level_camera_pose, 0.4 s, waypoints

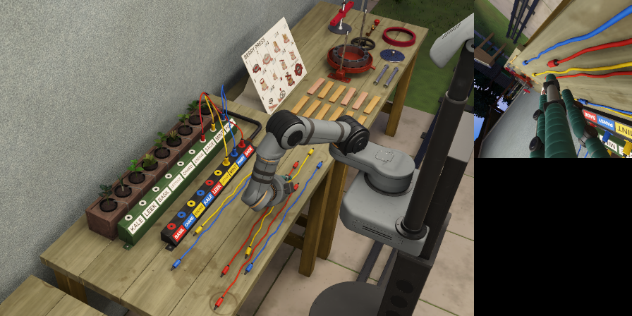R 219 1353 1428, 41 53 75, -29 85 -44, 28. Base. Camera 1417, 2 66 76, 100 -3 0
R555838607541553575471585456028 B500500500

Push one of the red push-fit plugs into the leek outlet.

R557842604541550576476586456028
